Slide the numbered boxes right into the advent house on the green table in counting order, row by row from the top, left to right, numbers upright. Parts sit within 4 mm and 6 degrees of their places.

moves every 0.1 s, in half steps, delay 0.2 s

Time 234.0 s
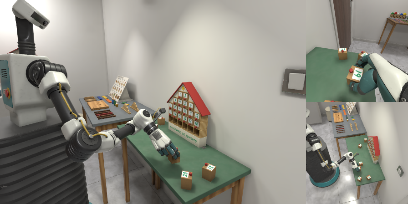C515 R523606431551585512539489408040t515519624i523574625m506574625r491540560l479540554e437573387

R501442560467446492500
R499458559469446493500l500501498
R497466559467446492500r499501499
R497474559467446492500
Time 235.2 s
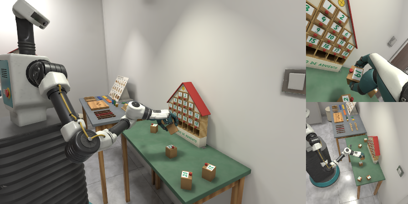C515 R523590463554583510583445506040t515519624i523574625m506574625r490543556l478541551e434576389

R497500557470448481500
R497502557470448481500
R497504557470448479500
R497504559470450479500
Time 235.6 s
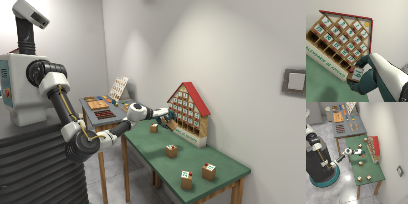C515 R522590474560579513567441545040t515519624i523574625m506574625r490543556l478541551e434577389

R497508559470454479500
R499508557470460481500
R502510554472466481500
R502510556471470483500
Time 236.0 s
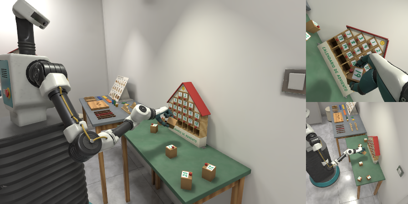C515 R522592485566573517540447575040t515519624i523574625m506574625r490543556l478541551e433580395

R498512561471470483500
R494510570469468483500
R490510578467464482500
R484510589463458481500
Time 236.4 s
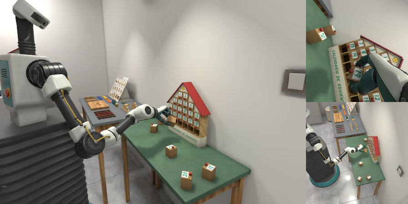C515 R523594496570569518517459590040t515519624i523574625m506574625r490543556l478541551e433585407

R479512598461456481500
R479520608459454482500
R483528611463456483500
R489540592472464489500
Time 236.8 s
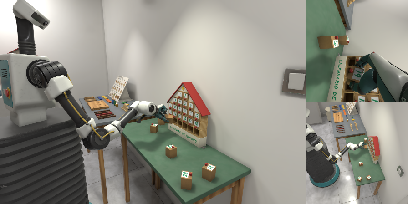C515 R521597514573565521488482598040t515519624i523574625m506574625r490543556l478541551e433588426

R495546565481476494500
R500532529
R500512510
hold
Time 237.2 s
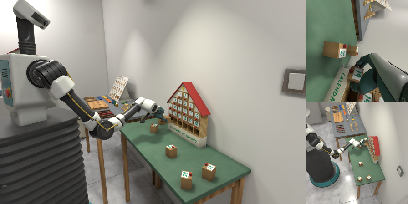C515 R519606531572565525467501594040t515519624i523574625m506574625r490543556l478541551e434586446

hold
hold
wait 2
R499494498
hold
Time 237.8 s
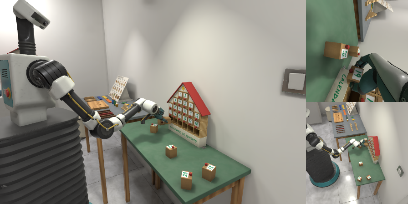C515 R519607531572564525467501594040t515519624i523574625m506574625r490543556l478541551e433585448

hold
hold
R496496499498498500500
R496496501498496501500
R499494504
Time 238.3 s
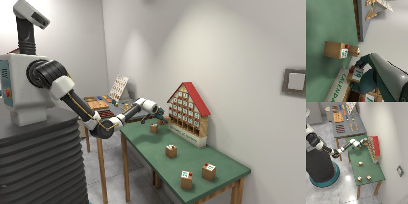C515 R519606531572564525467501594040t515519624i523574625m506574625r490543556l478541551e434585448

R503494507
R506492510
R507490512
R509488512
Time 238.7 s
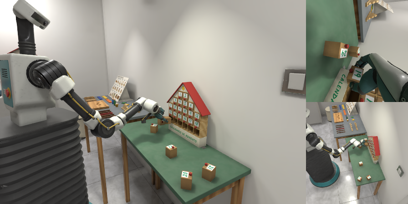C515 R520606532571565525465502594040t515519624i523574625m506574625r490543556l478541551e434584449

R510492510501498496500
R515498506504490491500
R520504501507482485500
R525506500510480484500t499517496
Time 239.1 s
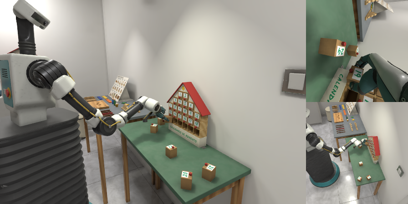C515 R523605534572563528463502593040t516519624i523574625m506574625r490543556l478541551e437582451

R523506499508484483500
R514502501505490489500
hold
hold
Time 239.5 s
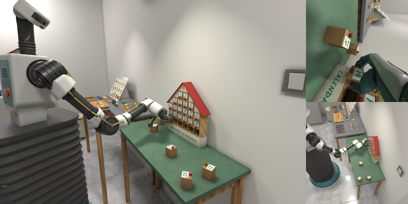C515 R527607535574555538454501589040t514519624i523574625m507574625r490543556l478541551e440581448

hold
Rt501509499i500496499m500496499
R500498500t500501500i500500501m500499500
Rt500498500i500502500m500502500
R496500499t500496500i500504500m500505500
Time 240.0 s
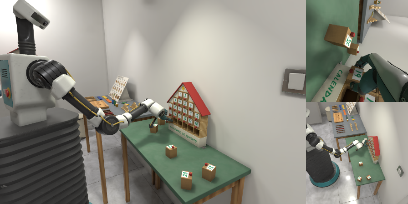C515 R527607535574554539453501588041t515518624i524575625m507574625r490543556l478541551e441580448

R485500493t500496500i500505500
R471500485m500504501
R456496478t500498500i500502500r500498502l500499502
R453494473r500498506l500498505
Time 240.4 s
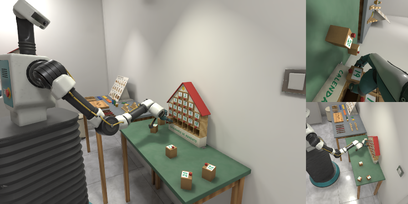C515 R526607534574554539453501588050t514514624i524579626m507579624r490543556l478541551e440581448

R473490467500502500500r500500505l500499504
R500486465r500499503
R527486480r500500502l501500502
R539490499r500500502
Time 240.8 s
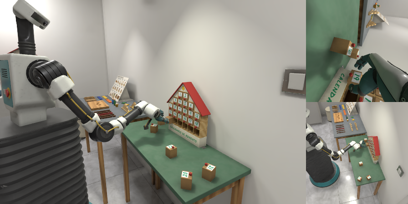C515 R520606528575554538454501589052t514513624i524580625m507580625r490541561l478540555e436586439

R540492513r500500502l500500502
R533494516r500500502l500500502
R524494514r500500502
R515496507r500500502
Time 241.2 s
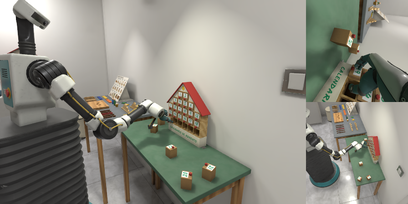C515 R527606528575554538454501589052t514513624i524580625m507580625r490541563l478540557e440583441

R507496504l500500501
Rm499502501
hold
Rm498502501l501499501
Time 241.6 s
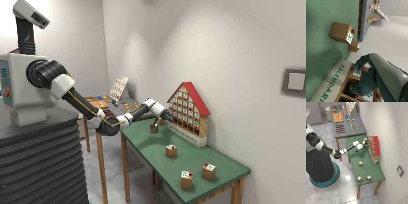C515 R530606530574554539453501588052t514513624i524580625m507579625r490541565l478540559e442580444

hold
R498494500500502498500m498503501
R489494493
R478494491
R464496486
R464492471505508503500m501499500
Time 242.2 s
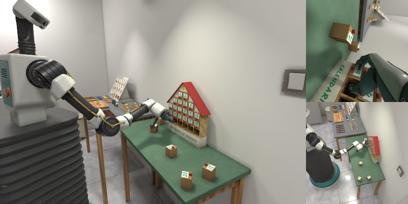C515 R529605529575554539453501588052t514513624i524580625m506581625r490541566l479539560e442581443

R479484448516524510500
R498480428527538516500
R512482421532544522500
R519488418534546522500
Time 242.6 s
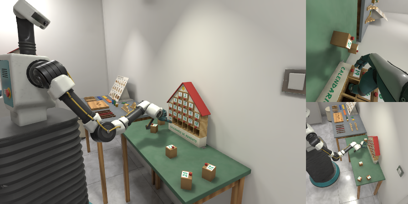C515 R524605524576554536460496591053t514513624i524580625m506581626r490541566l479539560e438585435

R521490419532546522500
R518490424530542519500
R514488429528538519500
R511490435527534516500
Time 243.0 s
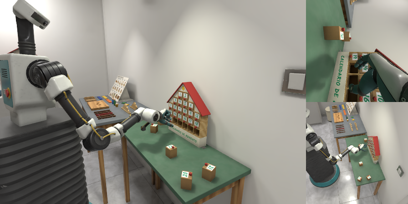C515 R528603507577559525491472596052t514513624i524580625m506581626r490541566l479539560e434587420

R508488438523532516500
R505488444522530513500
R501486449522528513500
R501488451524530514500
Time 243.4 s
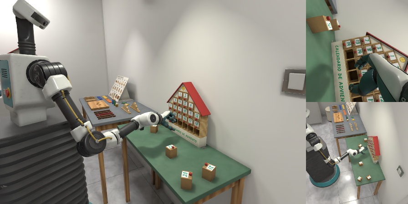C515 R530601492574565517519455587052t514513624i524580625m506581626r490541566l479539560e433586408

R501488449524532514500
R503490441525538516500
R507490434527546516500
R508488428531550517500
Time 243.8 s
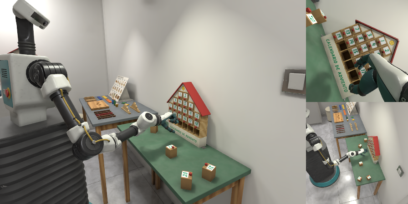C515 R531600484571569514537447576052t514513624i524580625m506581626r490541566l479539560e433584402

R506490428531552515500
R505492425532554513500
R505494425532556512500
R505496425532556512500
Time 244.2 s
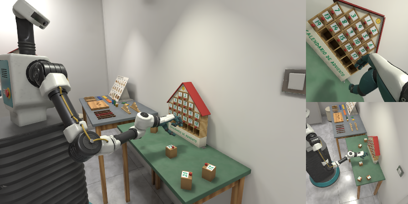C515 R532599468565575505566440545052t514513624i524580625m506581626r490541566l479539560e433579393

R504498427530554511500
R503498427530554511500
R503498427530556511500
R503498427530558511500
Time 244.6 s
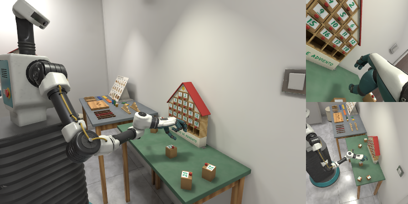C515 R533598455561579499579439510052t514513624i524580625m506581626r490541566l479539560e434577390

R502500431528556511500
R502500431527556508500
R499500432527556508500
R499500432527558508500
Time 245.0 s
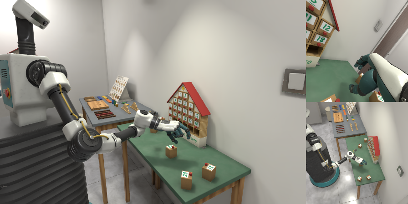C515 R534599440554584494578447468052t514513624i524580625m506581626r490541566l479539560e436575389

R499500434527558508500
R499502434527558508500
R498502436525558508500
R498502438525558508500
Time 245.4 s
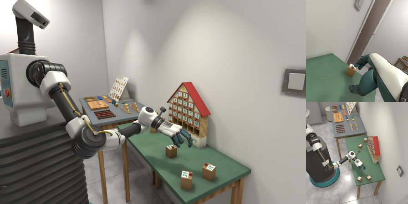C515 R534599427547588491562460433052t514513624i524580625m506581626r490541566l479539560e440572389

R497504440525560508500
R497504440523558507500
R497506442523558507500
R495508443521558507500
